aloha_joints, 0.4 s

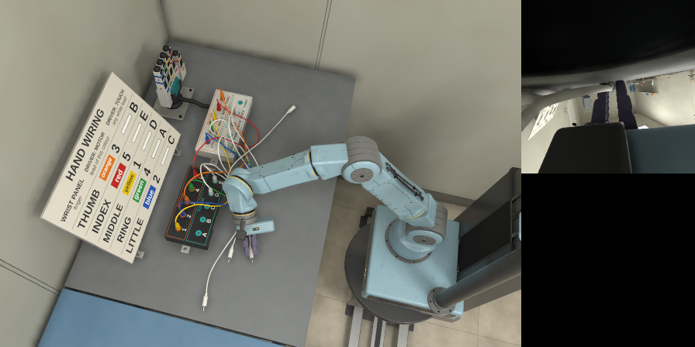R joints 2 37 19 82 14 90 40, 567 233 14, -29 71 -64, -92 -38 -1, 10. Torso joints 236. Base. Camera 468 594 1296, 9 -43 -90, -97 -23 1
[0.031, 0.641, 0.324, 1.438, 0.239, 1.568, 0.692, 0.14, 0.236, 0.000, 0.000, 0.000]

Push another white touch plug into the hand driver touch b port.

[-0.012, 0.599, 0.328, 1.246, 0.002, 1.702, 0.635, 0.00, 0.236, 0.000, 0.000, 0.000]
